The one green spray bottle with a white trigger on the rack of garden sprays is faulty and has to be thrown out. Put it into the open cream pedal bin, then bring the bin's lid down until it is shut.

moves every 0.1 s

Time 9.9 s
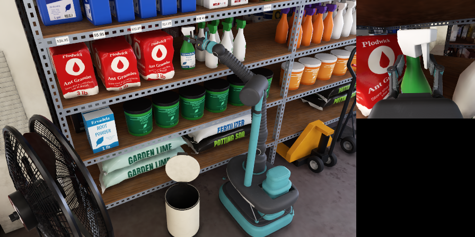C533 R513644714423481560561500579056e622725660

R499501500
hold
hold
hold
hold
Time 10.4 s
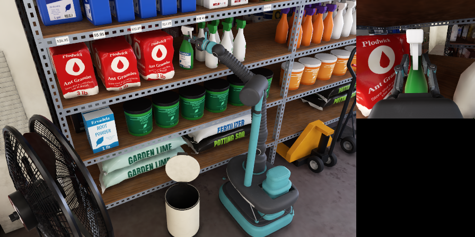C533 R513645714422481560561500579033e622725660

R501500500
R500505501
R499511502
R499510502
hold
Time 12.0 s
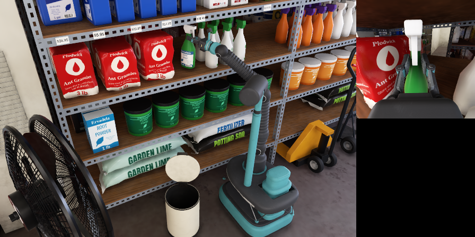C533 R518643707420478555557500582028e628725659

R533492456501487503500
R533495454502486503500
R534495453502485503500
R534496453501485502500
R534498453501486502500
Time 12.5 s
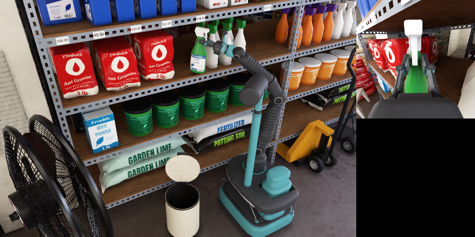C533 R535642683409475534534501594028e652726654

R533502455502486502500
R529516463501488500500
R524532475500491498500
R514546489500495496500
R506552501499499494500
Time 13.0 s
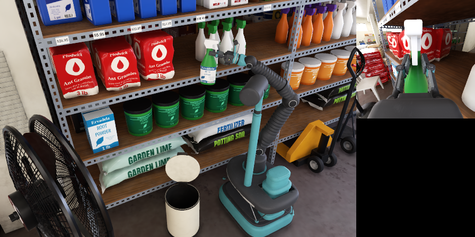C533 R547658670404479519520500598028e674733656

R501554508499502493500
R501554510499502493500
R500554508499502493500
R499555505498501493500
R496554501498500493500
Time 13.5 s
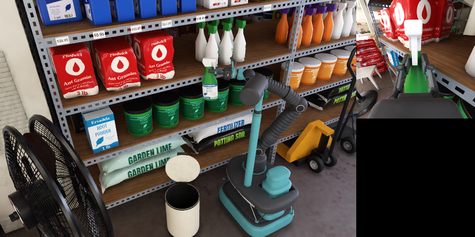C533 R547688674403493522522500598028e686740652

R493553496499500493500
R490552490499499494500
R488551485499498495500
R485550481499497495500
R483548478499496495500
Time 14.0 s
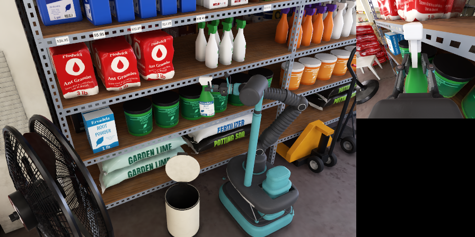C533 R541716667402503519519500598028e690742659

R482546475499495495500
R481544473500495495500
R480542471500495495500
R479541470500495496500
R478540468500494497500
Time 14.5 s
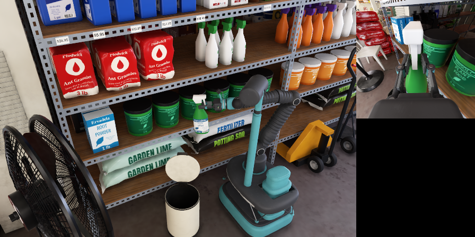C533 R530740652401512510510499599028e682738669

R478539467500494497500
R477538467500494496500
R477537467500494497500
R477538468500495497500
R478538468500495497500
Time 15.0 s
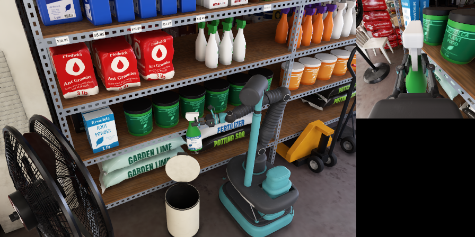C533 R517762634402518500500499600028e664730670

R477539469500495497500
R478539471500496497500
R478541473500497496500
R478541474500497497500
R477542476500498497500
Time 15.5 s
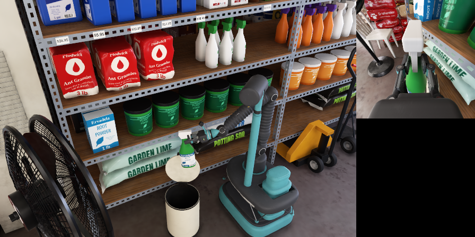C533 R505784619403525493493500600028e640725661

R478543478500499497500
R479545481501500497500
R479546484501502497500
R480548489500504497500
R482549492500505497500
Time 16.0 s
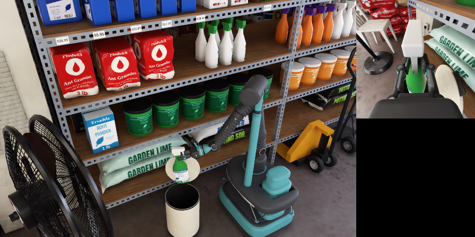C533 R494810610405531496496501600027e614727648

R483547494500505497500
R484544495501505497500
R487537497500505498500
R490529497500504499500
R494519498500502499500
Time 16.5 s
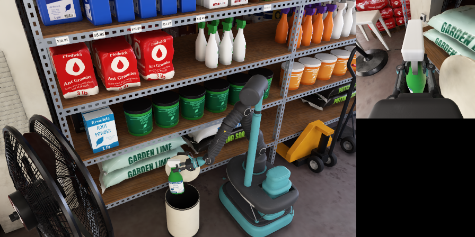C533 R486832607406535504504500600027e593735635

R497512499500501499500
R499503500
R500499500
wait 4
R501497500
hold
hold
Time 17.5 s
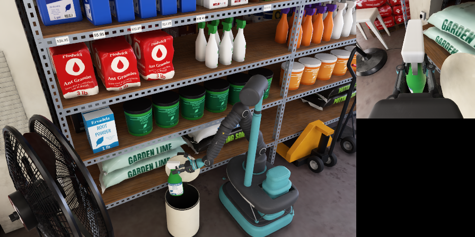C533 R485834607407536504505500600027e590736634

R502508501500500500500
R502521501500500499500
R502536501500500498500
R502543501500500498500
R502549502501501497500
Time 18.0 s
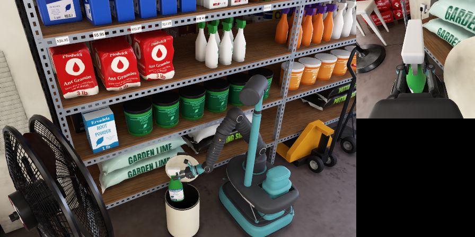C533 R486851608408539504505501600027e581742629

R502550502501501497500
R503551501500500497500
R503551501500500497500
R502550502500500496500
R502550502500500496500
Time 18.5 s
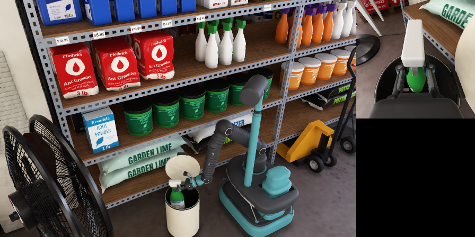C533 R486879608411545505505501600027e564759620

R502550502500500494500
R503551501500500491500
R502549500500500488500
R501547500500500485500
R501541500499500484500
